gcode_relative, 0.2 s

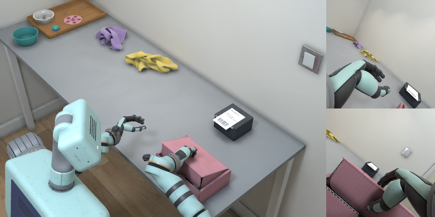R 555 1 879, 42 17 -89, 91 -1 42, 48, tips 13 5 105, 17 63 105, 3 67 105. L 517 198 937, 86 -46 -23, -47 -88 0, 22, tips 13 -23 104, 18 -57 105, 3 -57 105. Base. Camera -198 -749 2070, 49 57 -67, 76 -66 0

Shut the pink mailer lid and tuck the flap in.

T1 G91 G1 X-0.4 Y-0.1 Z-2.1 A-0.1 B-1.3 C0.0 S33.1
T2 G91 G1 X0.0 Y0.0 Z0.0 A0.0 B0.0 C0.0 S22.1
